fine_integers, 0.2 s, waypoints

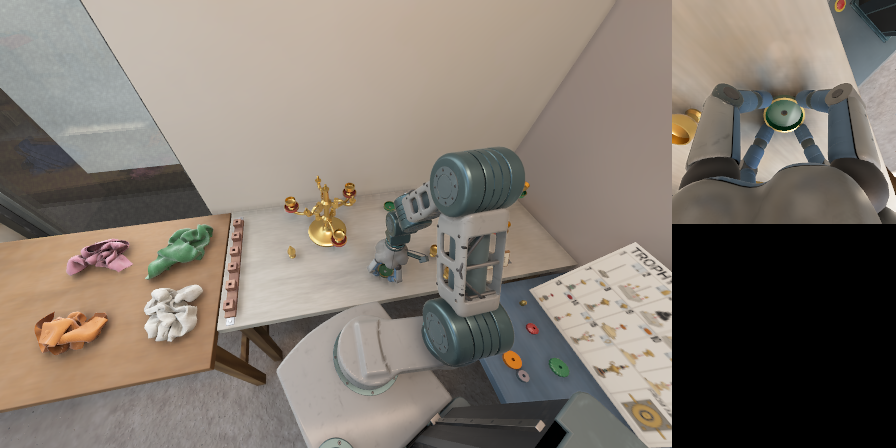R 249 -248 798, 0 0 -100, 21 98 0, 50, tips 0 -34 157, 35 0 157, 0 35 157, -34 0 157. Base. Head -33 51. Camera 4 121 1550, 53 -34 -77, -54 -84 0
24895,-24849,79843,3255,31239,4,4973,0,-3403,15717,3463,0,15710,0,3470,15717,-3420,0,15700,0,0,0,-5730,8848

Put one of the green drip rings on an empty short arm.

24895,-24852,80097,3255,31237,2,3473,0,-2196,15277,1658,0,15067,0,1574,15049,-1616,0,15058,25,0,1,-5716,8848
